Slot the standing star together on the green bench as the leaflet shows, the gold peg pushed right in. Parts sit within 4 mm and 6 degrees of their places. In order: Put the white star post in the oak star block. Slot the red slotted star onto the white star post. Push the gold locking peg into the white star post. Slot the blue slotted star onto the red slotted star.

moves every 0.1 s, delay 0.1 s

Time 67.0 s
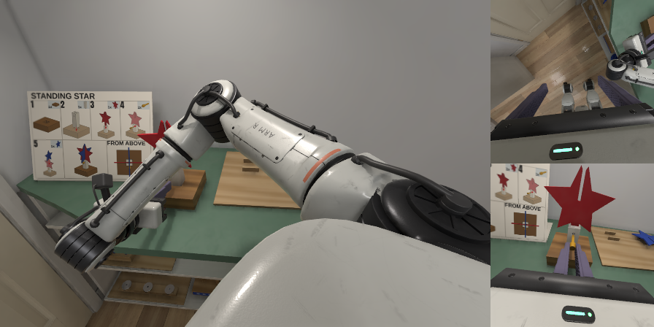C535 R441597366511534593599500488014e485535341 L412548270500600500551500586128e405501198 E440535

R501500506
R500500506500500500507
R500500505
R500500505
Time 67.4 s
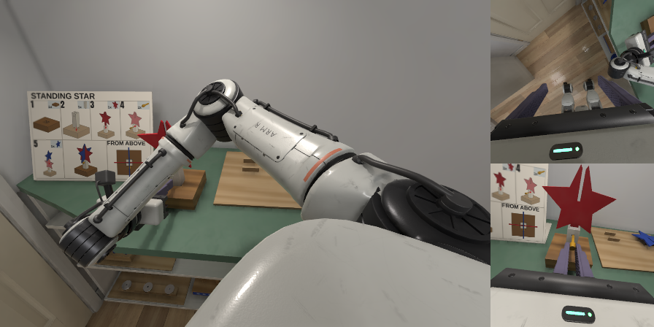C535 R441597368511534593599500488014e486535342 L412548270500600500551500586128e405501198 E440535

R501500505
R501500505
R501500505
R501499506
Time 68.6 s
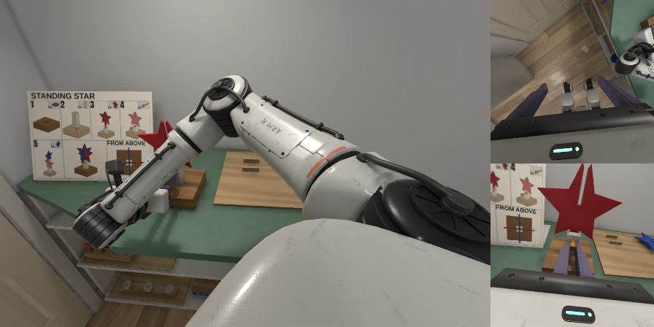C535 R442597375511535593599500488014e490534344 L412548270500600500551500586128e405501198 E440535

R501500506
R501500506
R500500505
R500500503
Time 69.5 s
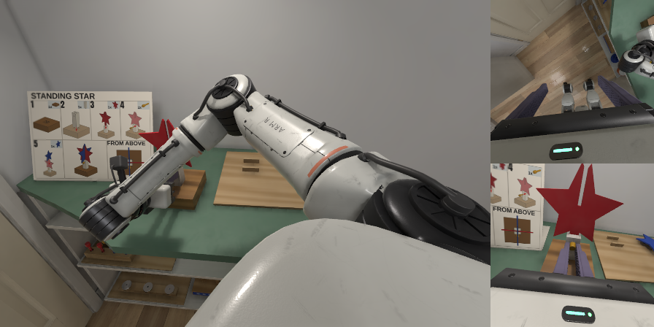C535 R442597379511535593599500488014e491534345 L412548270500600500551500586128e405501198 E440535

R500500500500500500540
R500501500500500500540
R500500499499500500540
R500499494496500500531
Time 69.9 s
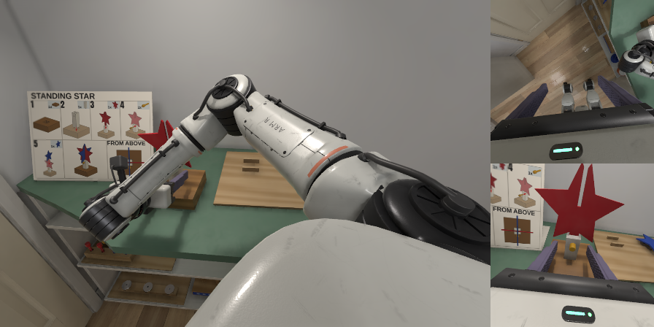C535 R442597379511535593599500488084e491534345 L412548270500600500551500586128e405501198 E440535

R501498487492500501500
R509498476488500501500
R519499469485499501500
R534502478485500501500
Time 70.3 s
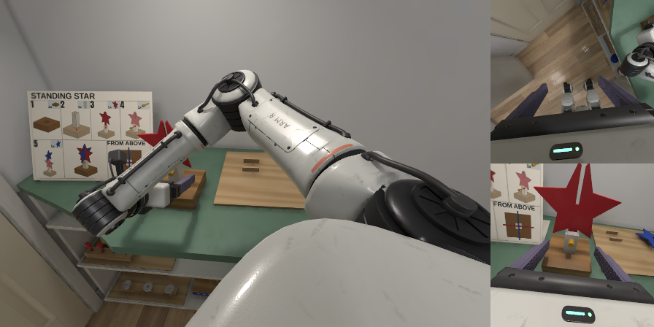C535 R444596372511545589599499488115e494532346 L412548270500600500551500586128e405501198 E440535

R547505491486500501500e551493518
R552506503487500501500
R552506511487501501500
R550507517487501501500
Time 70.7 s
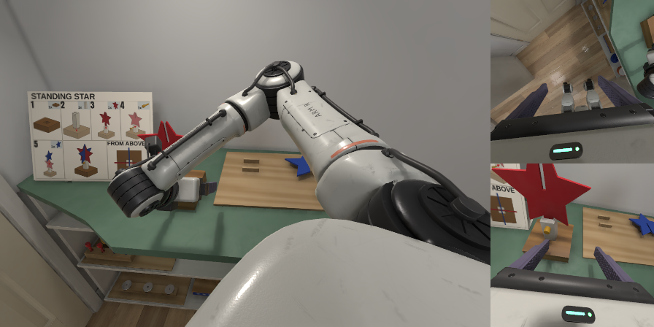C535 R462598367508563577600499490115e516530353 L412549270500600500551500586128e405501198 E440535

R547507521487500501500
R545506525487500501500
R544505527487500501500
R544505527488500501500
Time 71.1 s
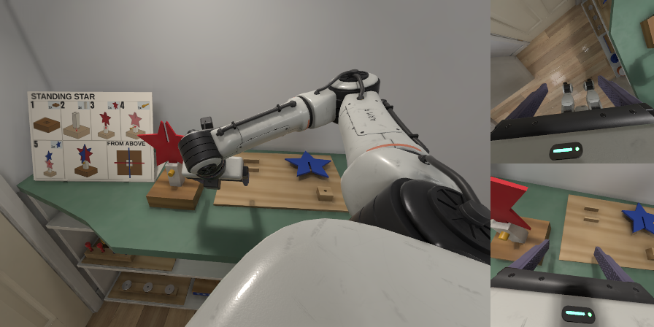C535 R483601376507578563600499490115e550535352 L412549270500600500551500586128e405501197 E440535

R544505527488500500500
R544505526488500500500
R544505525488500501500e533520477
R545505524488499501500e525518480
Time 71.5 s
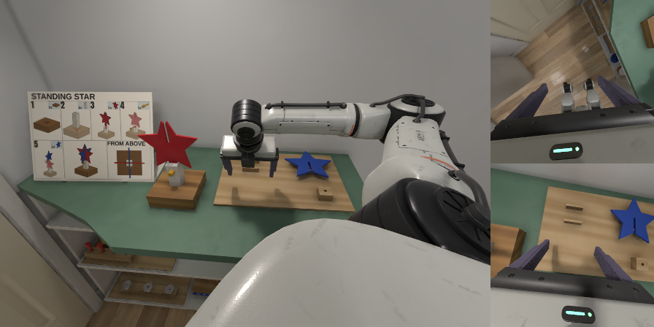C535 R502603387505589546600499491115e572543342 L412549270500600500551500586128e405501198 E440535

R546505522487499501500e518513484
R547504520487500501500e511509489
R547504519488500500500e507505493
R548504518488500500500e503502497
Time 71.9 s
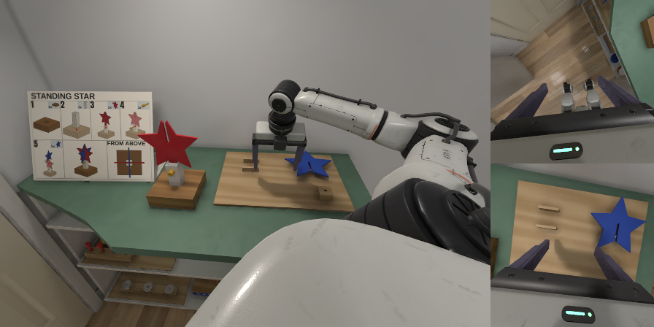C535 R523605397502596527600500492115e581550334 L412549270500600500551500586128e405501198 E440535

R548504517488500500500e499500501
R544503516489499501500e496497504
R540502514490499501500e493495507
R531502510492500500500
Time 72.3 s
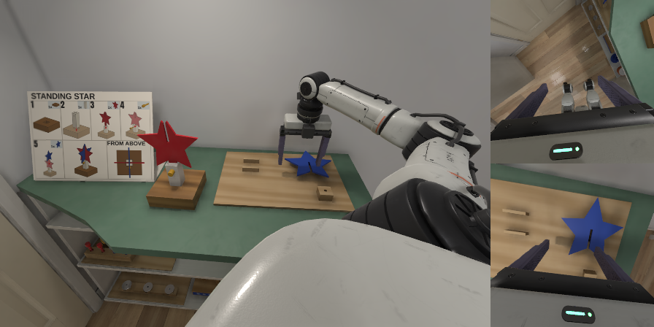C535 R543607404500600509600500493115e581550334 L412549270500600500551500586128e405501197 E440535

R521502507495500499500
R510501504
R504500501
hold
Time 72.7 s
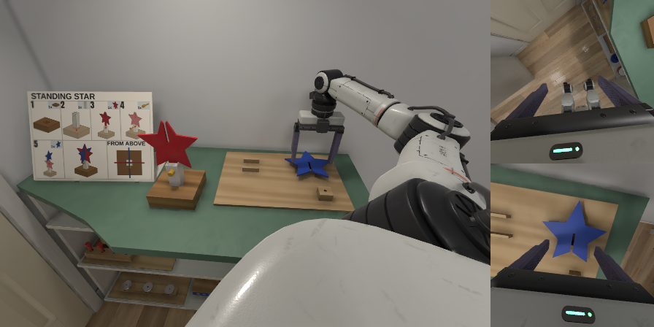C535 R553608408499600500600501493115e578548337 L411549270500600500551500586128e405501197 E440535

R500500500
hold
hold
R500507500
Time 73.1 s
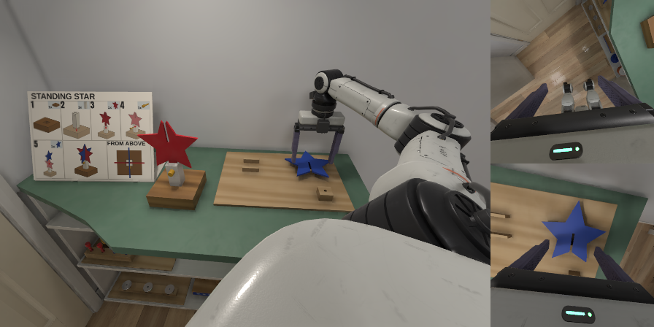C535 R553608408500600500600500493115e578548337 L412549270500600500551500586128e405501198 E440535

R499514500
R499518500499501500500
R500518500
R500516500
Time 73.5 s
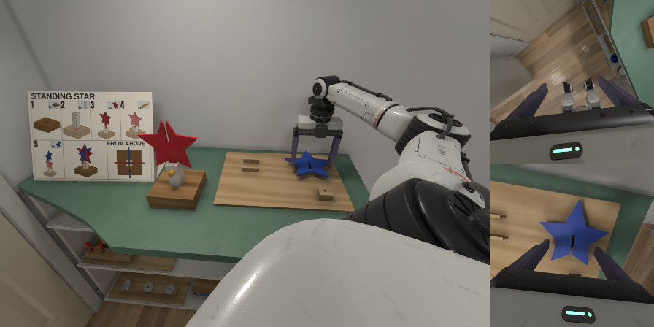C535 R553613408500600500600500492115e578548337 L412549270500600500551500586128e405501198 E440535

R500512499
R500506500
hold
hold
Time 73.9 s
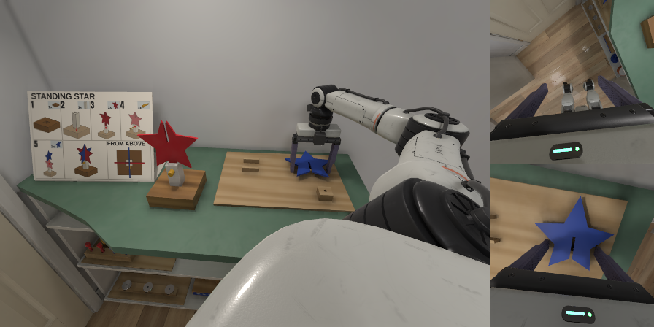C535 R553618407500600499600500492115e578548337 L412549270500600500551500586128e405501198 E440535

R500500500
R500500500500500500460
R500500500500500500460
R500500500500500500460
hold
R500500500500500500460
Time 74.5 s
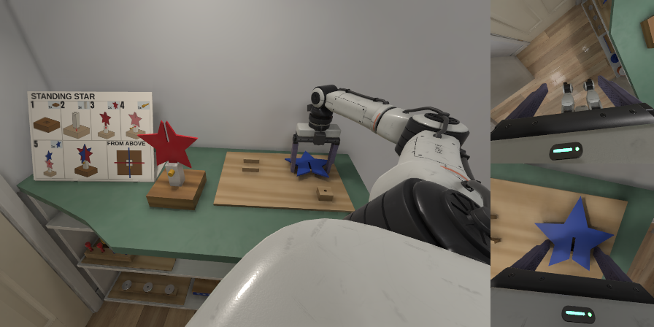C535 R553618408500600499600500492100e578548337 L412549270500600500551500586128e405501198 E440535

R500500500500500500460
R500498500500500500490
R499488500500500500490
R497477499501499500490
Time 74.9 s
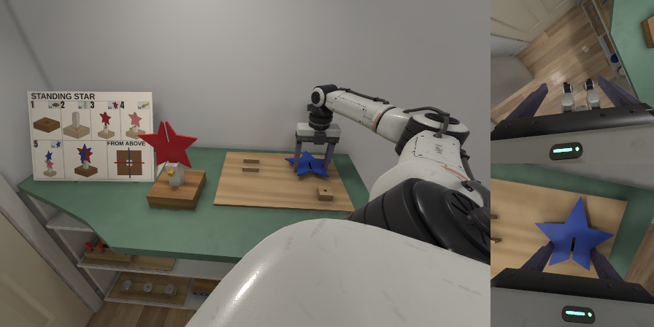C535 R553617407500600499600500492088e578548337 L412549270500600500551500586128e405501198 E440535

R488468498505498501500
R479465497510497502500e510509490
R471469496514497502500e511512488
R467476496517496502500
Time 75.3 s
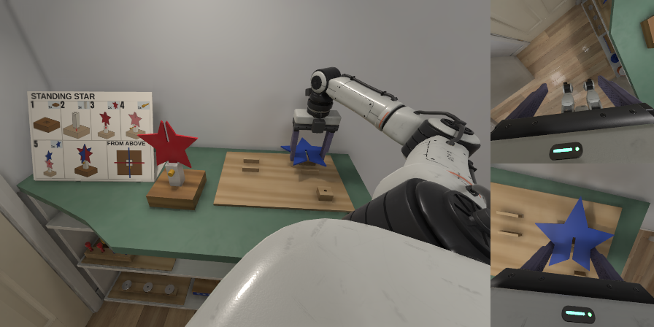C535 R546603407498599511600502496088e581549335 L411549270500600500551500586128e405501198 E440535

R465479496517495503500
R465479495517496504500
R466479494518496503500
R466479494518496503500e505509492
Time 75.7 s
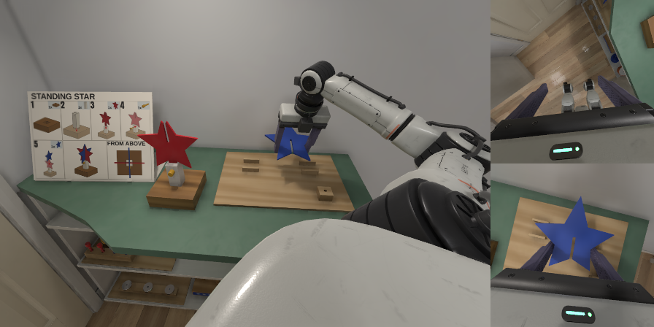C535 R531593405494593537600506503088e586553329 L412549270500600500551500586128e405501198 E440535

R467479494518496503500
R468479495518496503500
R469479494518496503500
R469479494518496503500
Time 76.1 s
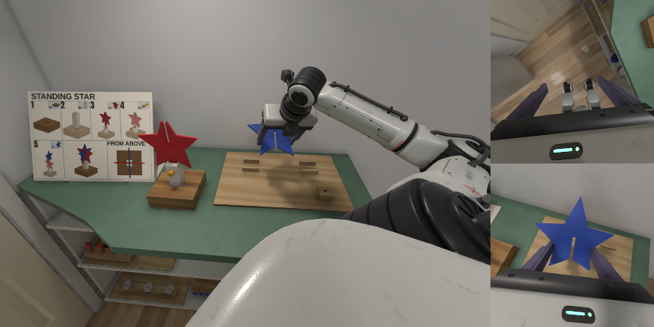C535 R517584402487578561599508510088e587555326 L412549270500600500551500586128e405501198 E440535

R468479494517495503500e498501502
R468479494517494503500e497501503
R468479493517493504500e498501502
R468480492516491505500
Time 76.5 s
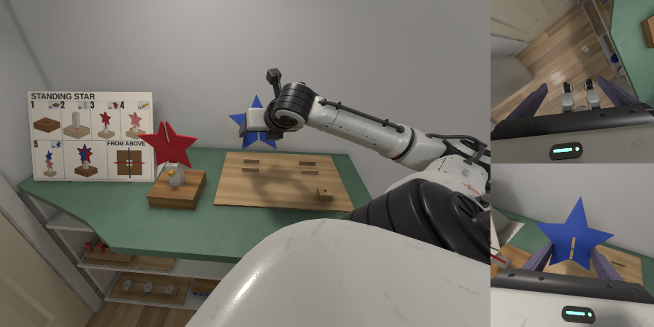C535 R503575400479558578598508520088e587555327 L412549270500600500551500586128e405501198 E440535

R468481491514489506500
R468482491512487507500
R470484491510485507500
R472486491508484506500e506509490
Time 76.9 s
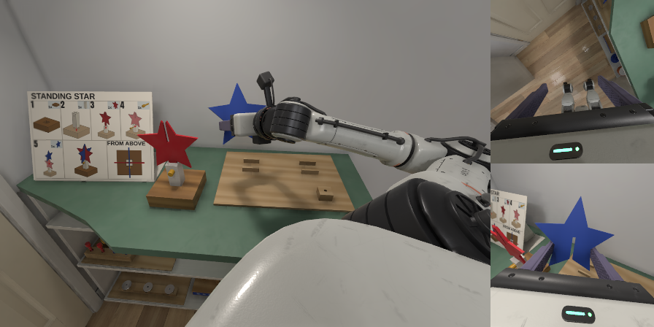C535 R488566396460539583592511539088e587555327 L412549270500600500551500586128e405501198 E440535

R474488491506483506500
R476488492505483506500
R477489492505483506500
R476490491506482506500
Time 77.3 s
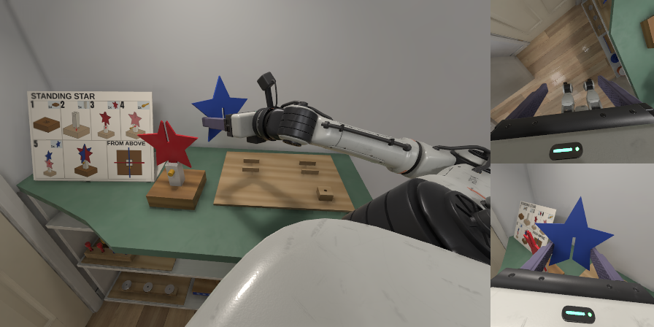C535 R477561392437527573578514562088e590558323 L412549270500600500551500586128e405501198 E440535

R476490492506482505500e502496499
R477489492505483505500
R477488492506483505500
R478489492506483505500
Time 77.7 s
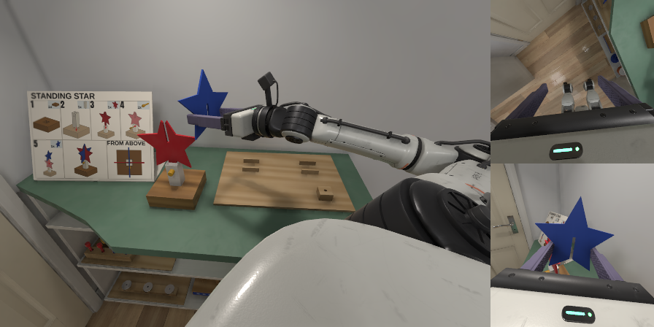C535 R466556389418516555557513581088e591555322 L412548270500600500551500586128e405501198 E440535

R480490493506484504500
R482491494505486503500
R482491494505486503500
R480491493506485504500
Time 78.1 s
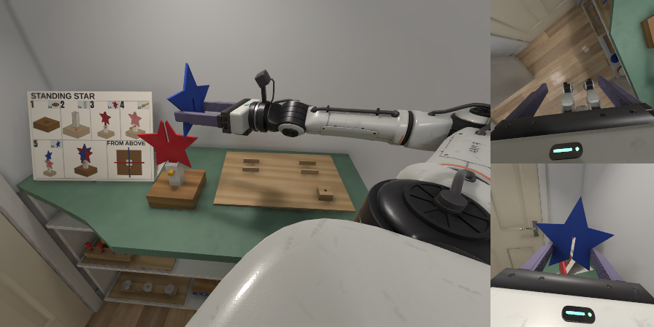C535 R458552386407507536536508593088e588541328 L412548270500600500551500586128e405501198 E440535

R476493493506484503500
R471495496505486502500
R470499498504490502500
R475502500
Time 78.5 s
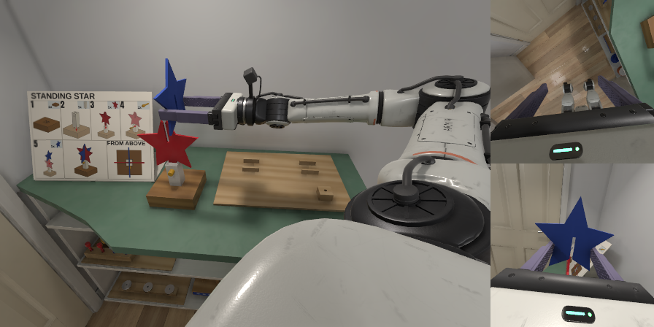C535 R446549384401501514514501599088e579533337 L412548270500600500551500586128e405501198 E440535

R484502501
R493501501500500500500
hold
hold
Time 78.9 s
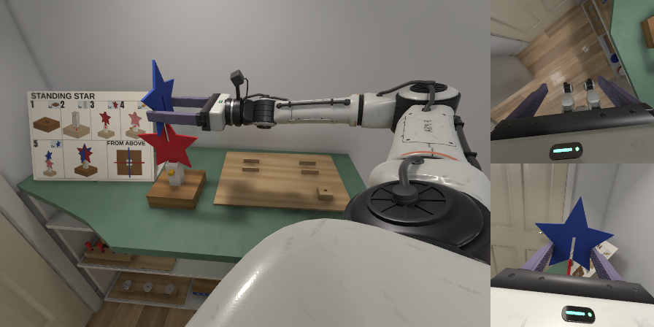C535 R440550384401499512512500599088e573536342 L412548270500600500551500586128e405501198 E440535

R497502499501501499500
R494505499501502498500
R494507499501502499500
R497507499
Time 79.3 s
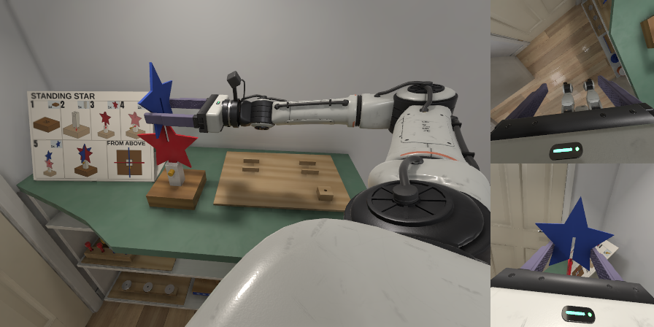C535 R439551384401501514514499599088e572536342 L412548270500600500551500586128e405501198 E440535

R499508500
R500510500
R500512500
R500514500
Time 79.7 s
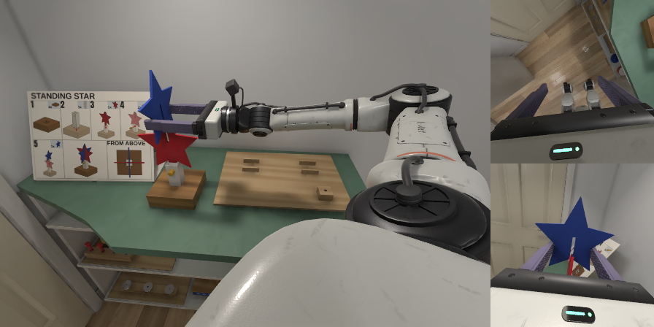C535 R438555383401501514514498599088e571537343 L412548270500600500551500586128e405501198 E440535

R500517501
R500518500
R500518500
R501518501
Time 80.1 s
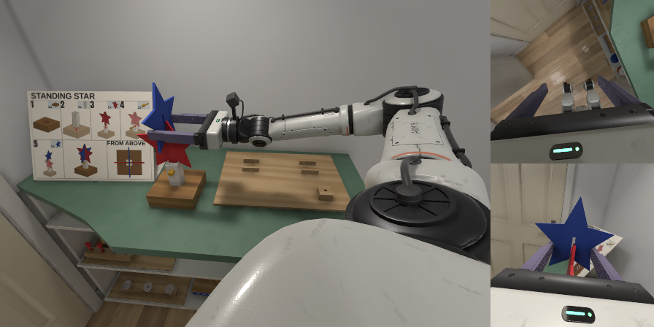C535 R438563383401501514514498599088e570538344 L412548270500600500551500586128e405501198 E440535

R501518501
R500518500
R500518500
R500518500
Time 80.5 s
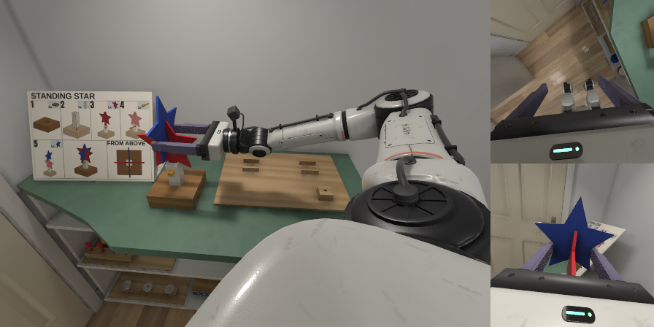C535 R438571384401501514514498599088e568540345 L412548270500600500551500586128e405501198 E440535

R500517500
R500518500
R500515501
R500512501
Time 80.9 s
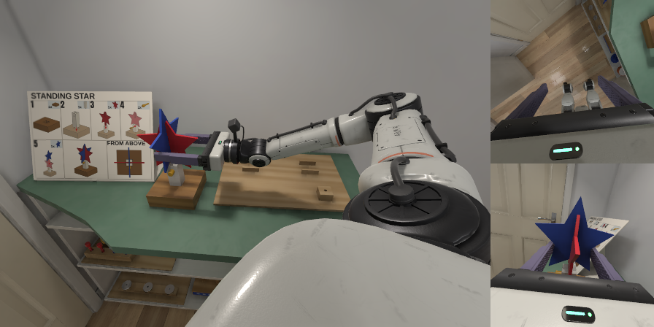C535 R438578384401501514514498599088e565541346 L412548270500600500551500586128e405501198 E440535

R500509500
R500507499
R500504500
hold
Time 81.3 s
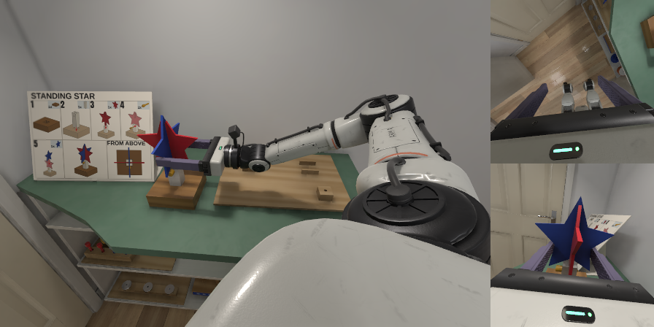C535 R438582384401500514514498599088e564543347 L412548270500600500551500586128e405501198 E440535

R500502500
hold
R500502500500500499527
hold
R500501500500500500500
hold
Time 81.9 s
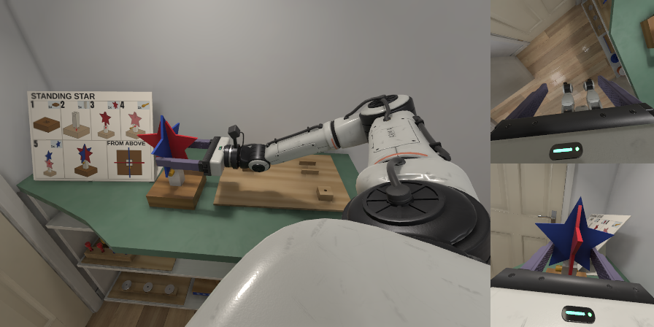C535 R438582384401501514514498599088e563543347 L412548270500600500551500586128e405501198 E440535

R502499500
R511498499
R522498497
R533497495
